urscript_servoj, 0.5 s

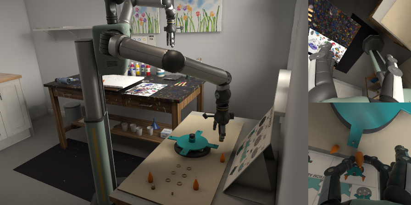R joints 78 39 -103 63 -66 0 33, 607 -353 901, 1 2 -100, 12 99 2, 18, tips 0 -19 144, 23 88 140, 0 16 146, -23 88 140. L joints -8 134 17 114 -74 42 -140, 425 386 1311, 0 0 -100, 0 -100 0, 126, tips 0 76 145, 23 -74 147, 0 -74 147, -23 -74 147. Torso joints 878. Base. Camera 267 -1434 1491, 0 94 -33, 100 -2 -5
servoj([1.3589, 0.6756, -1.8008, 1.1076, -1.1552, 0.0084, 0.5753]) # right
rq_move(219) # right
set_thumb([0.000, -0.019, 0.144]) # right
set_index([0.023, 0.088, 0.140]) # right
set_middle([0.000, 0.016, 0.146]) # right
set_ring([-0.023, 0.088, 0.140]) # right
servoj([-0.1341, 2.3366, 0.3006, 1.9894, -1.2889, 0.7297, -2.4398]) # left
rq_move(0) # left
set_thumb([0.000, 0.076, 0.145]) # left
set_index([0.023, -0.074, 0.147]) # left
set_middle([0.000, -0.074, 0.147]) # left
set_ring([-0.023, -0.074, 0.147]) # left
set_torso([0.878])
set_base([0.000, 0.000, 0.0000])

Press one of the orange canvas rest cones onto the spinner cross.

servoj([1.3728, 0.6769, -1.7065, 1.4942, -1.2863, -0.1345, 0.9297]) # right
rq_move(249) # right
set_thumb([0.000, -0.001, 0.137]) # right
set_index([0.023, 0.079, 0.144]) # right
set_middle([0.000, -0.009, 0.133]) # right
set_ring([-0.023, 0.083, 0.143]) # right
servoj([-0.1355, 2.3383, 0.3016, 1.9879, -1.2885, 0.7299, -2.4396]) # left
set_base([0.000, 0.000, 0.0002])
